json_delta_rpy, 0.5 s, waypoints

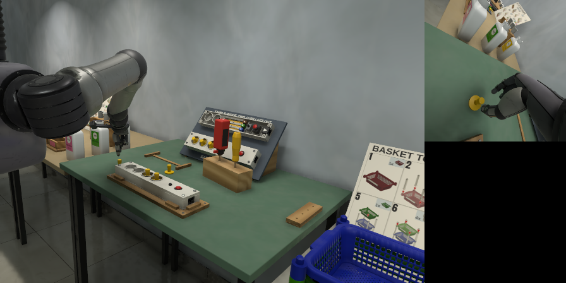R 568 157 68, 0 0 -100, 82 57 0, 18, tips 13 18 105, 13 60 105, 5 37 62, -8 34 55. Base. Camera -307 -666 433, 87 42 -26, 45 -89 5

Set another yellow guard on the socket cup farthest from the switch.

{"arm": {"position": {"x": 0.3, "y": 0.8, "z": -11.2}, "rotation": {"roll": 0.1, "pitch": -0.2, "yaw": 0.7}, "thumb": {"thumb_x": 0.1, "thumb_y": 0.0, "thumb_z": 0.0}, "index": {"index_x": -0.1, "index_y": 0.0, "index_z": 0.0}, "middle": {"middle_x": 0.0, "middle_y": 0.0, "middle_z": 0.1}, "ring": {"ring_x": 0.0, "ring_y": 0.0, "ring_z": -0.1}}}
